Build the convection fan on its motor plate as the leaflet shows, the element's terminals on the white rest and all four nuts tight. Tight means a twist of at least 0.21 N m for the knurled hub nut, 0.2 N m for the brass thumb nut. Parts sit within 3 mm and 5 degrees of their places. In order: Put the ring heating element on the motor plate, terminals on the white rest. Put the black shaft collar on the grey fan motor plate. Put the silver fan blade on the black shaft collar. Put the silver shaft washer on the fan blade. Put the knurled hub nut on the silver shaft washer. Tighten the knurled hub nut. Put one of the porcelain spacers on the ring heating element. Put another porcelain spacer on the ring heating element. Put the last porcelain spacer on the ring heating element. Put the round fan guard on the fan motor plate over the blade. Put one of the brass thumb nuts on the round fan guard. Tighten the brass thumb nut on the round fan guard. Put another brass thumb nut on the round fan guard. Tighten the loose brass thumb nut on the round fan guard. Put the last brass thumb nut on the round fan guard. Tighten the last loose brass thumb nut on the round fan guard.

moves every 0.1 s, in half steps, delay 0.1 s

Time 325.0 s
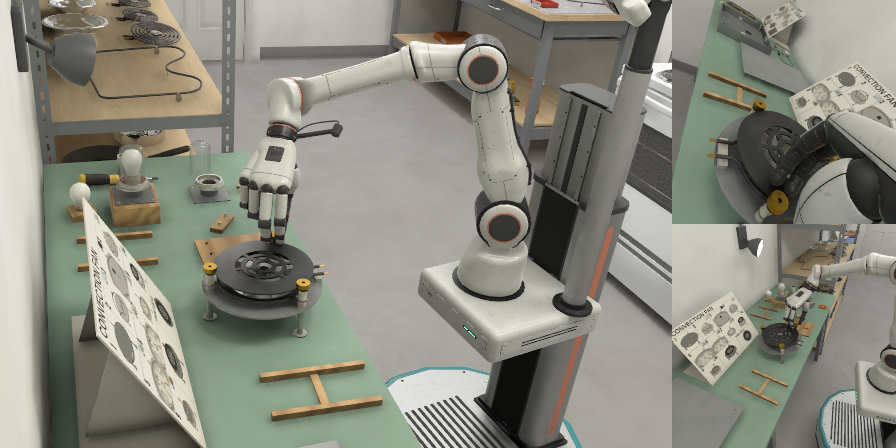C529 R485697595500599488480488403034t522539676i534594678m509594678r486557594l470556584e584607625

R501500501i500496500m500496500
Rt500503500i500496500m500495500
Rt500503500i500496500
Rt500503500i500496500m500495500
Rt500503500i500496500m500501500
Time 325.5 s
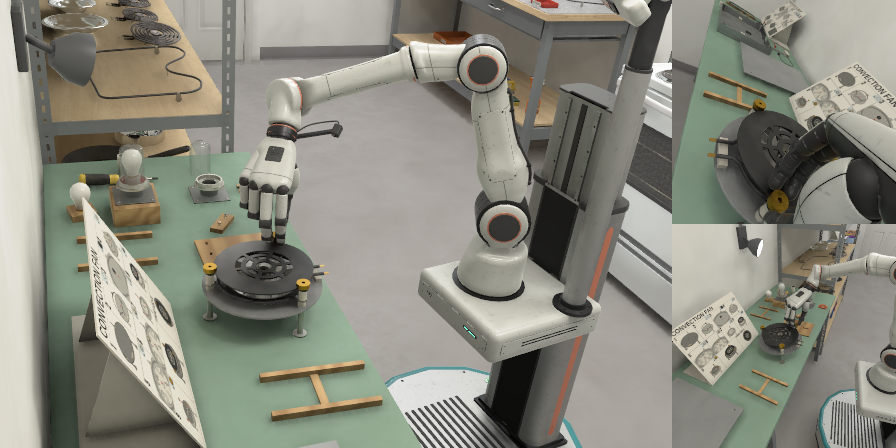C529 R485697595500599488480488403022t522545676i534588678m509588678r486557594l470556584e584607625

Rt499503500i500496500m500501500
Rt499500500i500499500
Rt501509498i499496499m500493498r500500498l500500499
Rt502519494i498491497m499488496r500500496l500500496
Rt502523492i498489496m499487495r500500496l501501496
Ri498489496r500500496l501501496
Rt502524492i498488496m500487495r500500496l501501497
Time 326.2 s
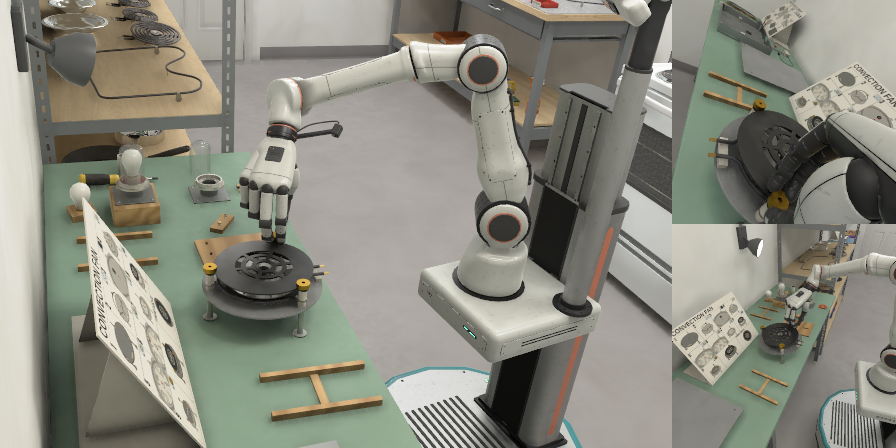C529 R485698595500599488480488403015t522549676i534585678m508586677r486557590l470556581e584607625

Rr500500496l500501497
R501500499t502525491i498487496r499501496l500501497
Rr499501496l500501497
Rt502528489i497486495m499486494r500501496l500501497
R503502500500508500500t503531488i496485494m499485493r500501496l500501497
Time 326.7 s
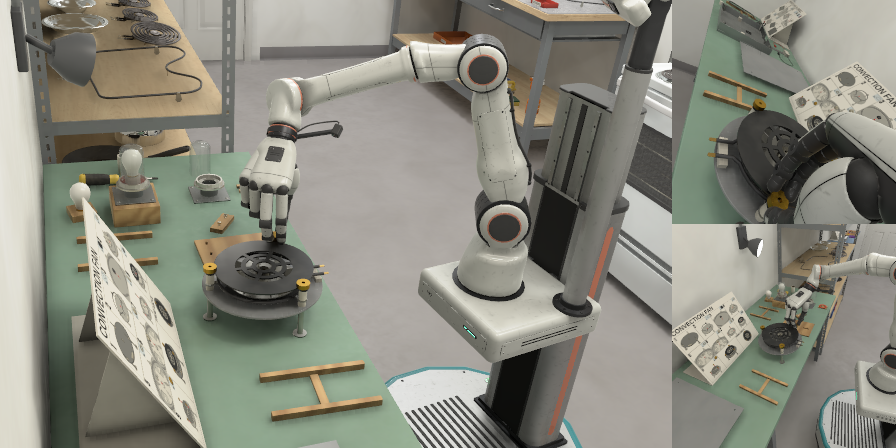C529 R485698595500599488480488403015t522548676i534584678m509585677r486558584l469558576e584607625

R503502500500524497500t503533487i496484494m499484493l500501497
R503502500500536497500i497484494r499502498
R501502501500542497500t505533487
R500502500500542497500
R500502500500542497500t508533487r500502499
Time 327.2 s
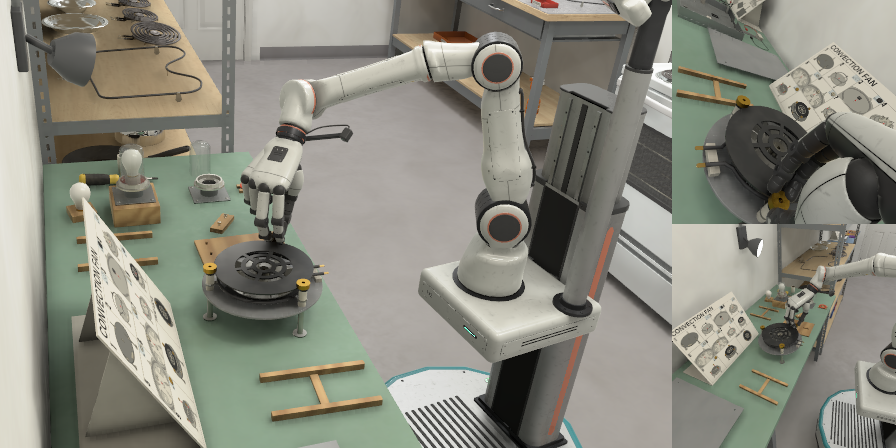C529 R486698595500599487454489412014t518549676i534583677m509585677r486560580l469559572e594605624

R500502500500542497500
R500502500500542497500
R500502500500544497500t510533487
R500500500501544499500
R500500500501544499500
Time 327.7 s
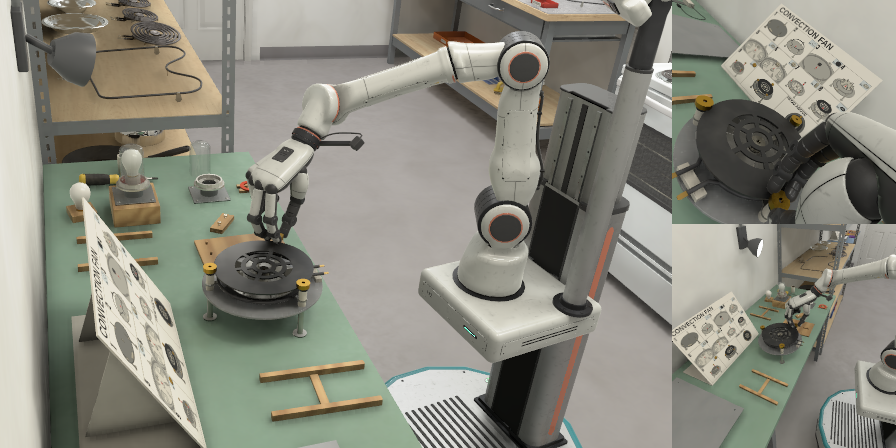C529 R486698595499599487427490433013t517549676i534582677m509585677r486561579l469559572e604604622

R500500500501542499500t512533487
R501500501501542496500
R501502501501542496500
R500502500500540497500
R501502501500538497500
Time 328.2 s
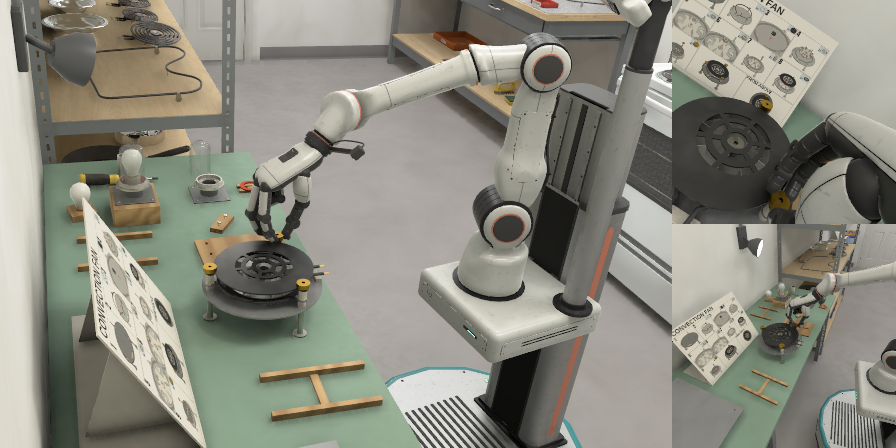C529 R486698594497599488406494466013t517549676i535583677m509585677r486561579l469559572e614604622

R500502503501536496500t514533487
R500502503503536497500
R500502503503538497500
R500502503501538496500
R500502503500540494500t516533487m499482492
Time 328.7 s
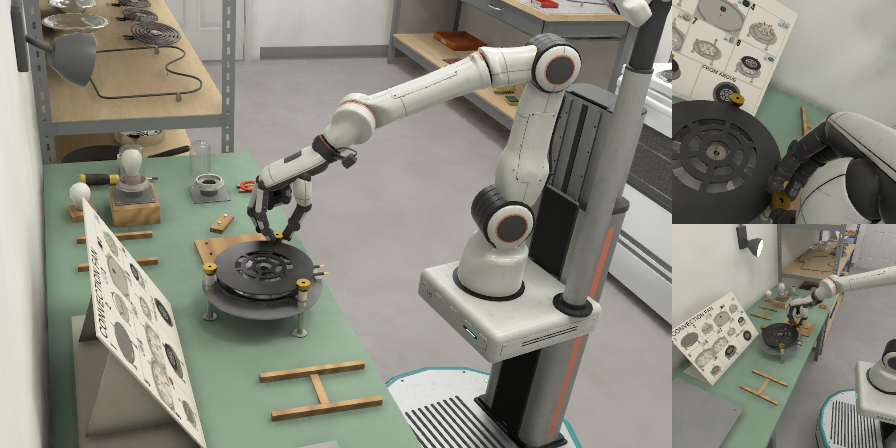C529 R486698594496599489400496499013t516550675i535582677m509586678r486561579l469559572e618604623

R500502503500544494500
R500502503500544494500t518533487
R500502506501536496500
R500502506501522496500t522534486m499480491
hold
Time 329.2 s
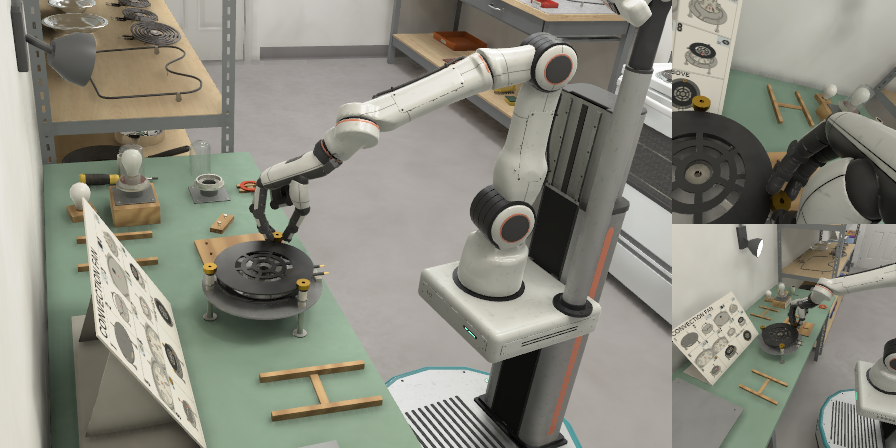C529 R486698593495599490405498532013t514549675i535581677m508587678r486561579l469559572e616604624

hold
R502502507500518497500t523534486i495486495
R500500506500530497500
R500500506501536496500t524535485i495486494
R502502504500536494500
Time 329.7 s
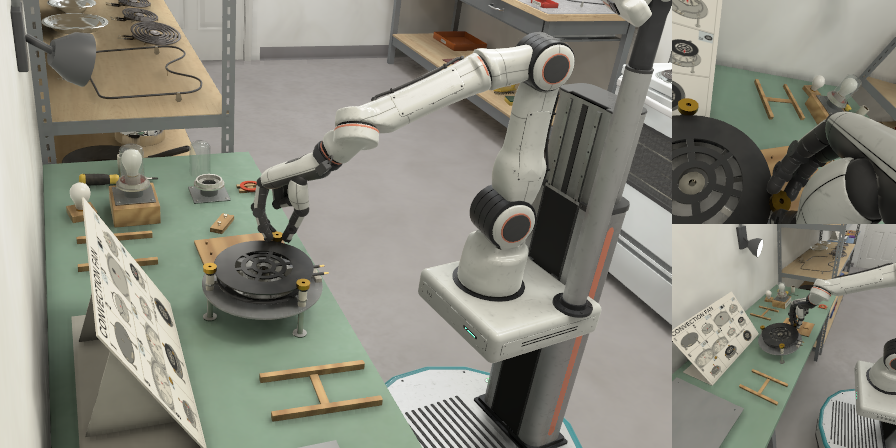C529 R486698594495599491411499546014t515549676i534583678m508585677r486561579l469559572e613604623

R499500499498534496500t523536485i496481492m500489495
R497500497498532496500
R497500497501522496500
hold
hold
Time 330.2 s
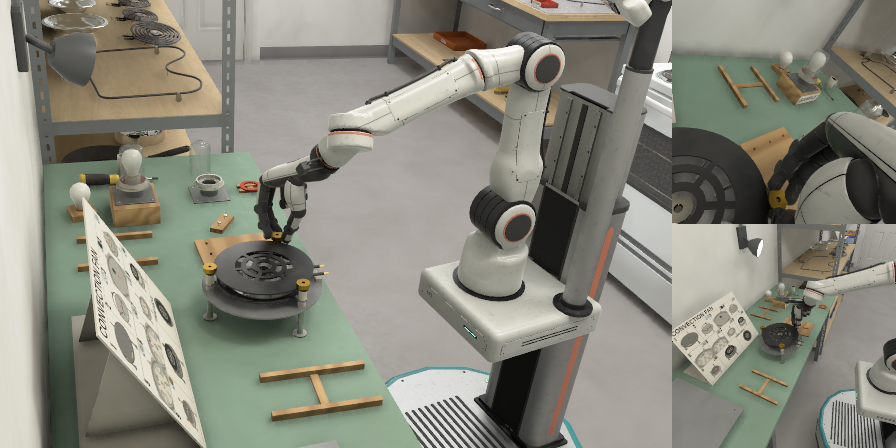C529 R486698594495600492424501564013t518549676i534585678m508581676r486561579l469559572e608604621

Rt515527490i497484494m500492496
Rt506509498i499495498m500497499
R499500499497504500500t500499500i500501500m500501500
Rt500499500i499502500m500501500
Rt501498500i499502500m500501500
Rt502498500i500502500m500502500
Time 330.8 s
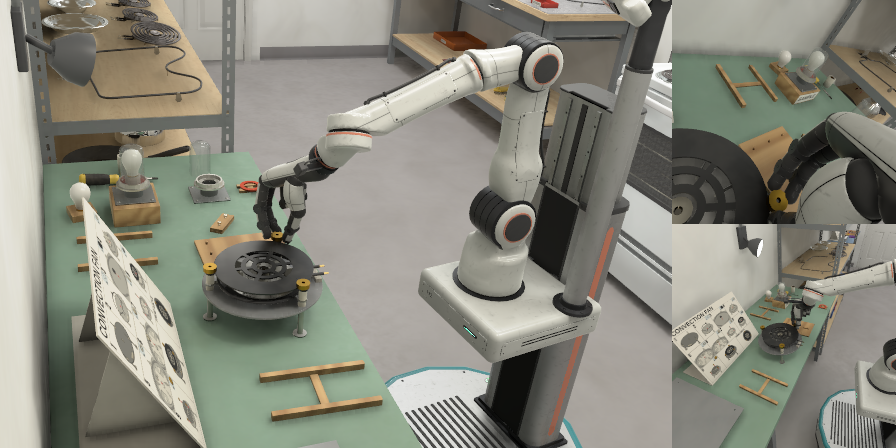C529 R486698594495600492424502565018t516546676i534587678m508583676r486561579l469559572e608604621

Rt503494500i500506500m500506500r500499502l500499502
Rt505488500i500511500m500514501
Rt507487501i500507500m501513502r500497508l501497507
Rt509487501m501507501r500498505l501498504
Rt511489502r500496506l501498508
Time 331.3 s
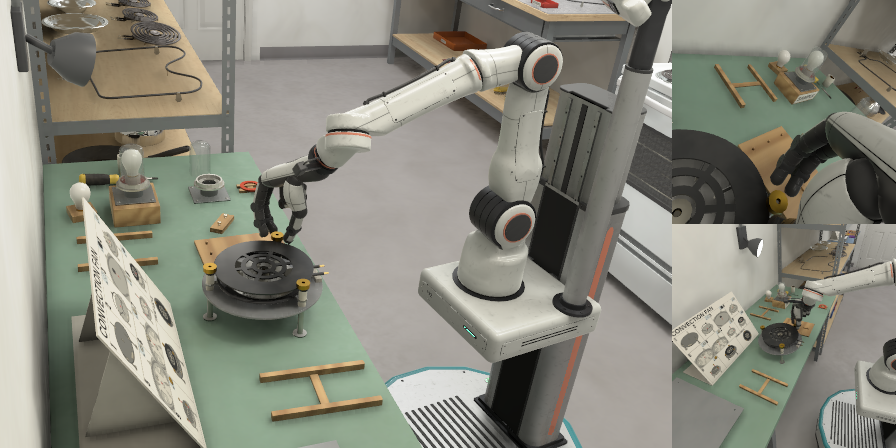C529 R486698595495600492425502566034t515541675i534597678m508596677r486559583l469558575e608604621

Rt512489502m500499500r500497505
R501496496t513489503l501499506
R501482493t513489503r500500503
R501462493t514489503r500501502
R501440499500500497500t499502500r500501502
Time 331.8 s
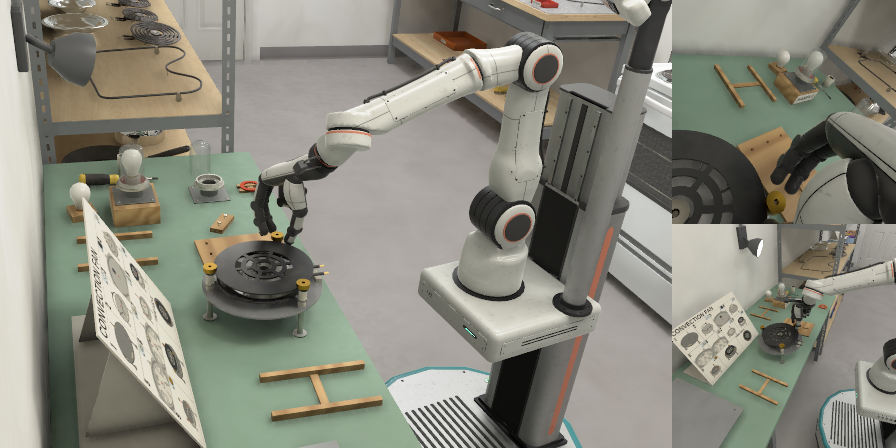C529 R486695594495600492424502565046t528529677i534596678m509597678r486555592l470555584e609604621

R500426503500494500500t493507499r500501502
R497420506500486514500
R499420507501476525500
R500426508501472531500t499502500
R499434510504470534500t499501500
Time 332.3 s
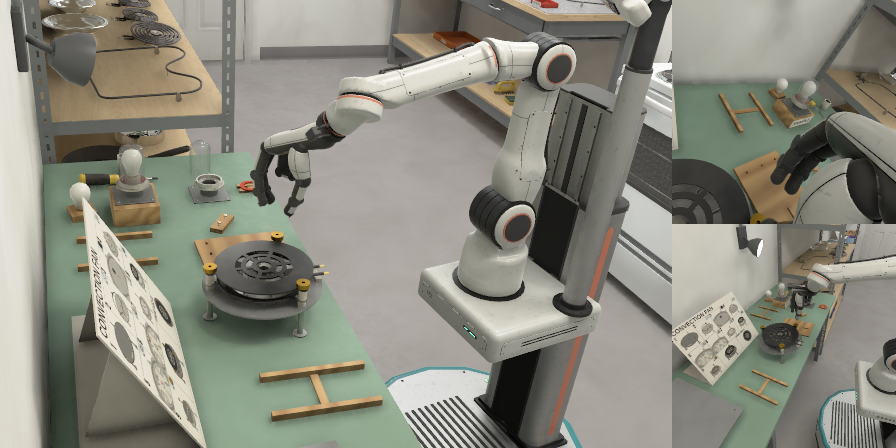C529 R484675595484598491417491555040t522535676i534596678m509597678r486557594l470555585e622604627

R497446509508470527500
R493452507510470518500
R490460507512472508500
R490466507514474502500
R493478504510484501500
